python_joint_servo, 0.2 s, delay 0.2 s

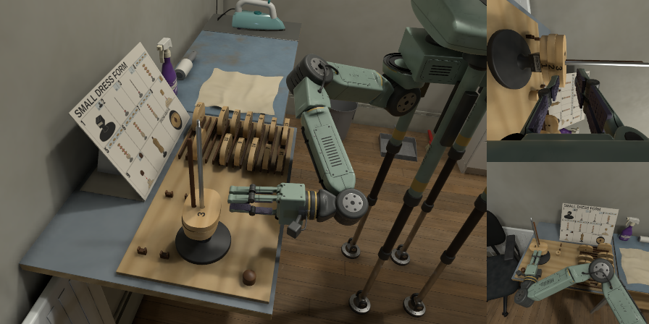R joints -24 111 -113 96 -146 108 26, 677 490 147, 100 -1 -7, 7 0 100, 30. Torso joints 601. Base. Camera 643 1059 756, 3 -76 -65, -100 -8 4
arm.servo_j([-0.423, 1.943, -1.975, 1.674, -2.552, 1.893, 0.462])
arm.gripper.move(0.030)
torso.move(0.601)
base.move(0.000, 0.000, 0.000)

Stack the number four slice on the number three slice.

arm.servo_j([-0.080, 2.012, -1.720, 1.940, -2.314, 1.798, 0.429])
